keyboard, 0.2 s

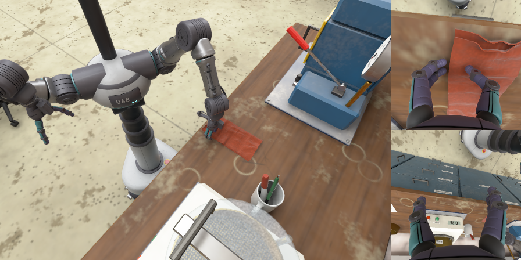R -375 513 343, 17 98 -6, 34 0 94, 83, tips 0 -50 96, 8 49 97, -8 49 97. L 72 726 455, -1 100 -3, 60 3 80, 26, tips 0 19 96, 8 -18 97, -8 -19 97. Camera 738, 1 84 55, 100 -1 0

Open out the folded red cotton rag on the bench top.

L> x1
